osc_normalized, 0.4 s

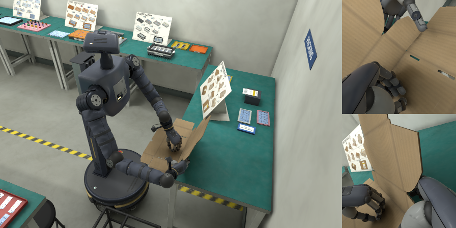R 540 -153 866, -53 75 -40, 83 56 -7, 96, tips 15 -11 123, 20 106 124, 4 105 125, -13 105 122, -27 100 104. L 478 -55 815, -8 3 -100, -92 39 8, 6, tips 15 -36 122, 21 -55 122, 5 -60 122, -12 -62 122, -28 -64 109. Base. Camera 774 -1026 1956, -23 73 -65, 94 34 5

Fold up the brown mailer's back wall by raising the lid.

[0.005, -0.037, -0.030, -0.142, -0.368, 0.243, -1.00, 0.000, 0.000, 0.000, 0.000, 0.000, 0.000, 0.001, 0.010, 0.001, 0.000, 0.006, 0.000, 0.002, 0.009, -0.002, 0.001, 0.006, -0.003, -0.017, -0.063, 0.020, 1.00, 0.020, -0.142, -0.053, -0.004, 0.080, -0.025, 0.001, 0.033, -0.011, 0.000, 0.000, 0.000, 0.000, 0.000, 0.000, 0.000, 0.000, 0.000]
